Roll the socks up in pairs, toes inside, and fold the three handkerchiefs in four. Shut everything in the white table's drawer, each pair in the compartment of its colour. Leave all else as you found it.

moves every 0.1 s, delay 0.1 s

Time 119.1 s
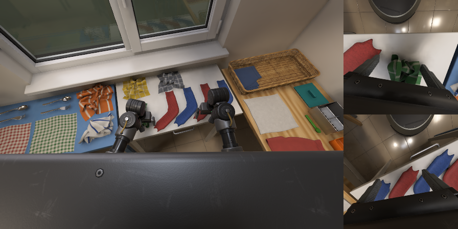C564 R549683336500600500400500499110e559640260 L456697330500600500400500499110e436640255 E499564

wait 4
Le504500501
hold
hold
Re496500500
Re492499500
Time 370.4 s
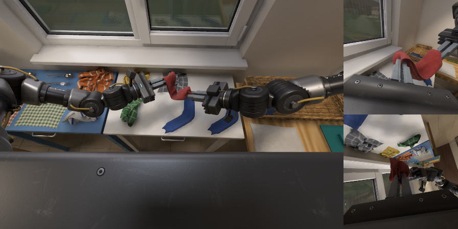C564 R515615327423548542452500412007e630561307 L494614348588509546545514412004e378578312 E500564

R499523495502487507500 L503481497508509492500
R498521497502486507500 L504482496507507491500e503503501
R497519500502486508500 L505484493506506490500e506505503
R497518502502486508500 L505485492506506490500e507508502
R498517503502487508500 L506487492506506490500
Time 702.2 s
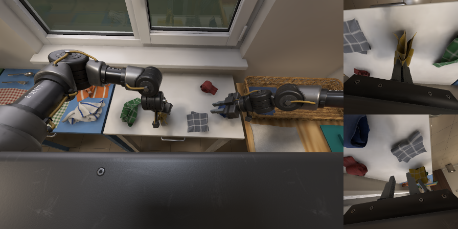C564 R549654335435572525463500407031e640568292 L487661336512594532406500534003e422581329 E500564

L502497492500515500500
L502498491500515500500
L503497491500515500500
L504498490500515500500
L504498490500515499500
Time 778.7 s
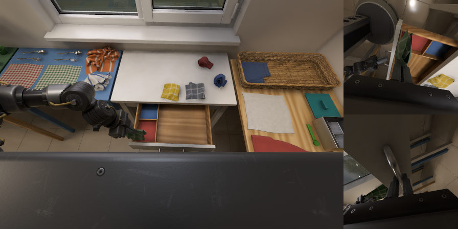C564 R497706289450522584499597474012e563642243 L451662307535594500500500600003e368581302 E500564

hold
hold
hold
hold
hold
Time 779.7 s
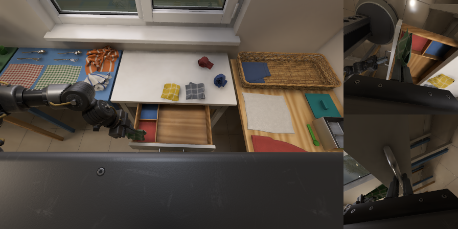C564 R497706289450522584499597474012e563641242 L451662307535594499500501600003e368581302 E500564

hold
hold
hold
R500500501500500500515
hold
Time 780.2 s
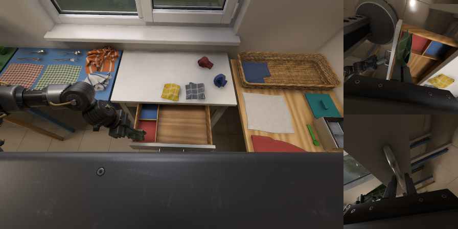C564 R497706289450522584499597474022e563642242 L451662307535594499500501600003e368581302 E500564

hold
hold
R501500499 L502500501500499500500
R502500497 L509500505500495500500
R503500495 L516500509501491500500
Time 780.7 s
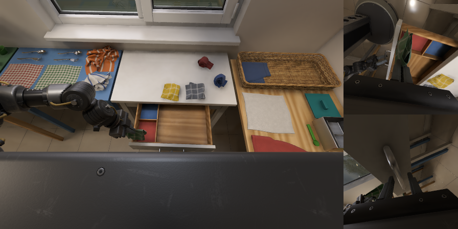C564 R497706289450522584499597474037e563642242 L452662307535594500499501600003e368581302 E500564

R505499492 L521500511501487501500
R507499490e509500490 L522500512500484500500
R508499488e511499487 L521500512500482500500
R510498488e512499487 L520500511500482500500
R511498489e512499491 L519500511500483500500
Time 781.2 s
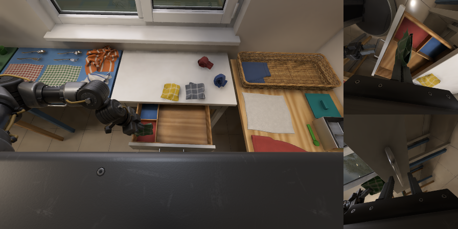C564 R500706284450522584500597474037e566641238 L463662313533594510471500596003e378585309 E500564

R513498493499500500500e516499495 L520501512500483500500
R514497497496499501500e527497502 L522501513500483499500
R516495498493498502500e537495506 L524501513500483498500
R519490500491498503500e545492511 L526501514499483498500
R521485501490498504500 L529501515499483498500
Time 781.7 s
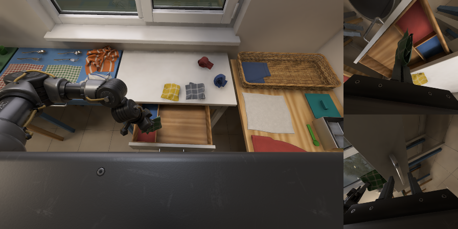C564 R507704281448528581498594467037e579640237 L474663320530593519443501582003e391588316 E500564

R523481501490498504500 L529502515499483498500
R524479501490498503500 L529502515499483498500
R525478501490498503500 L528502514499484498500
R524478501491498504500 L526501514500484498500
R524477502491498504500 L525502513500484497500
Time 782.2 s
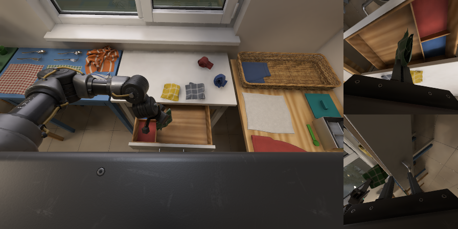C564 R520693281444539573494586449037e603632246 L490664328526593526421506560003e409591322 E500564

R523478503490498504500 L523502512499484497500e528502505
R522480503490498504500 L519503512499484498500
R521482505489500504500e530475516 L517503511499486498500
R521484506487503504500e525476514 L516503509499490498500
R520485508486506505500e523476512 L514503509500492498500
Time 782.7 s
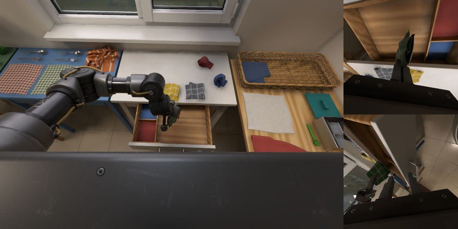C564 R531683283440548564490575435037e623619254 L500665334523592531408510538003e424592324 E500564

R519486511486507505500 L513503509500493499500
R519486514485507505500 L513504509499494499500
R519487516485507505500 L513504508499494499500
R519487518485507505500 L512504508499494498500
R519487521485507505500 L512505507500494498500
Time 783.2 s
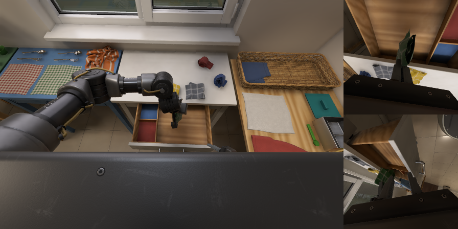C564 R543675290443560556473551418037e635605260 L508667339520592532404513524003e432594324 E500564

R518487523485507505503 L510506507500494499500
R517487525485507505500 L509505506499494499500
R516488526485507505500 L508505506499494499500
R515489527486507505500 L507506506499494498500
R515489527486506505500 L506506505499494498500
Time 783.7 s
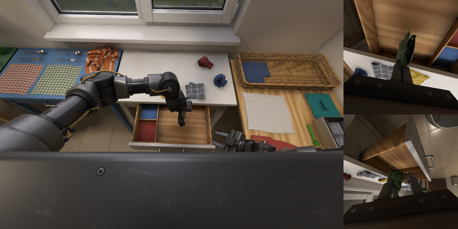C564 R551669301444568547460527413040e644587268 L513670342519593533402515514003e438596322 E500564

R515490528485506505500e506471516 L504506504500494499500
R513491527486506504500e503475517 L502505503500495499500
R509493521490505503500 L501504502499496499500
R506496513493503502500 L500503501499497499500
R502498506
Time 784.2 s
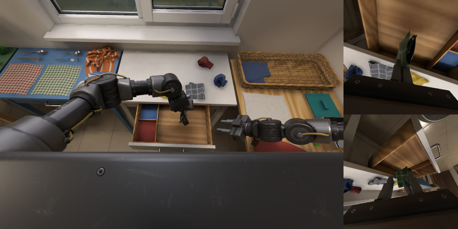C564 R559664316443574536448502414040e647574275 L515673344518593533402517504003e441598321 E500564

L500500500
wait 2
R500500500
hold
L501503500
L502509500500499499500
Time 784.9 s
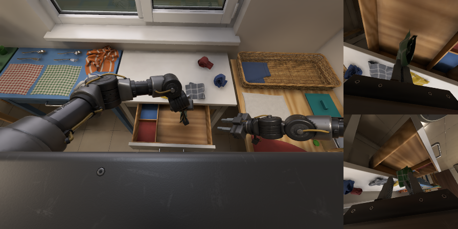C564 R559663317443574535448500415040e647573276 L515673344518593533402518503003e441598321 E500564

L502515500
L502519500501500498500
L503522500501500497500
L502522501500500497500
L501521501500500497500
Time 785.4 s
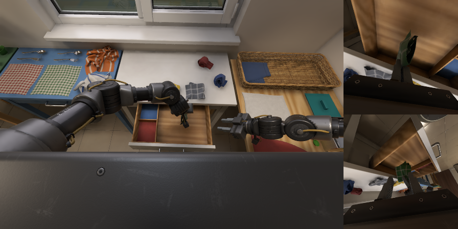C564 R559663317443574535448500415040e647573276 L517683345520592534402521503003e440602318 E500564

L500521501500500496500
L496520502500500495500
L491518502500500495500
L486515503500500495500
L484514503500500495500
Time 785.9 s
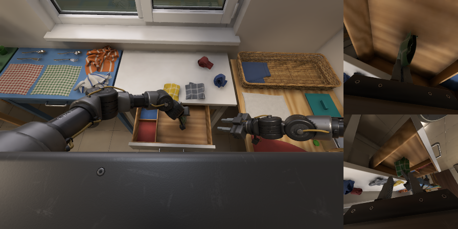C564 R559663317443574535448500415040e647573276 L515693346526591534404527503003e436607315 E500564

L483513503500500496500e482503498
L483513503500500496500e483502498
L483512504500500496500
L481512504500500496500
L485508503
